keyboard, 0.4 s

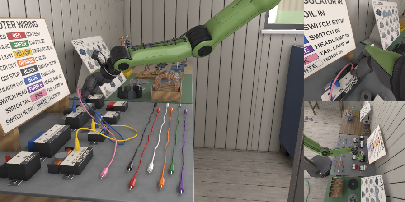R -256 283 1006, -51 83 -24, -40 2 92, 0, tips 15 36 124, 16 58 126, 7 45 64, -10 43 57. Base. Camera 358, 0 28 96, 100 0 0

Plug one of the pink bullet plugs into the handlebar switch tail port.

> a1 r2 w1 x1 thumb 0 9 -4 index 1 -8 -5 middle 0 0 -1 ring 0 1 -1
